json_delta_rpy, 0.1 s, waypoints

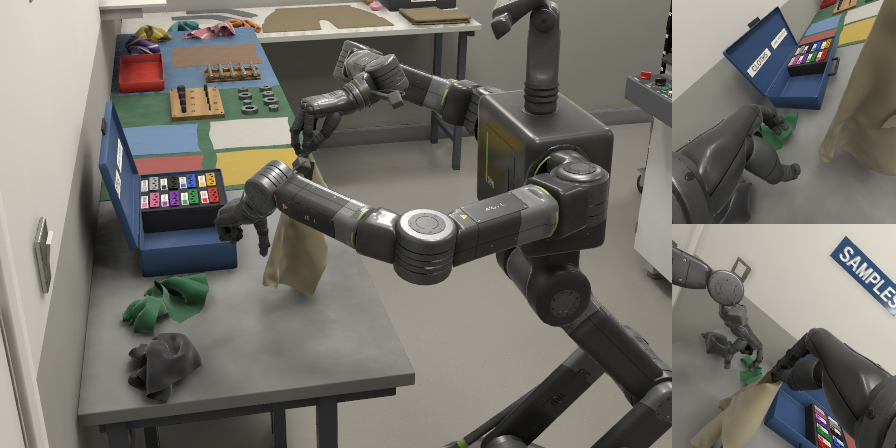R 461 -77 1175, 47 10 -87, 86 17 49, 0, tips 14 42 124, 23 44 123, 7 51 127, -10 43 56, -22 41 51. L 583 -13 1016, -12 -23 -97, -64 76 -10, 57, tips 15 -11 124, 24 -83 125, 7 -83 125, -10 -40 66, -22 -39 59. Base. Camera 713 1536 1808, -17 -88 -44, -98 20 -1

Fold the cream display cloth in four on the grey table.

{"right": {"position": {"x": 0.0, "y": 0.0, "z": -0.1}, "rotation": {"roll": -0.1, "pitch": 0.0, "yaw": 0.0}, "thumb": {"thumb_x": 6.0, "thumb_y": 35.2, "thumb_z": -19.2}, "index": {"index_x": -5.1, "index_y": -12.5, "index_z": -6.4}, "middle": {"middle_x": -3.8, "middle_y": -20.1, "middle_z": -12.4}, "ring": {"ring_x": -0.1, "ring_y": 0.2, "ring_z": -0.2}, "little": {"little_x": 0.8, "little_y": -1.0, "little_z": 1.0}}, "left": {"position": {"x": 0.7, "y": 0.6, "z": 0.1}, "rotation": {"roll": 0.0, "pitch": 0.0, "yaw": 0.1}, "grip": 0.61, "thumb": {"thumb_x": -0.2, "thumb_y": 0.7, "thumb_z": 0.0}, "index": {"index_x": 0.1, "index_y": -0.6, "index_z": 0.7}, "middle": {"middle_x": 0.0, "middle_y": 0.2, "middle_z": 0.0}, "ring": {"ring_x": -0.1, "ring_y": 0.0, "ring_z": -0.6}, "little": {"little_x": 0.5, "little_y": -0.2, "little_z": -0.7}}, "base": {"forward": 0.0, "left": -0.1, "turn_left": 0.0}}
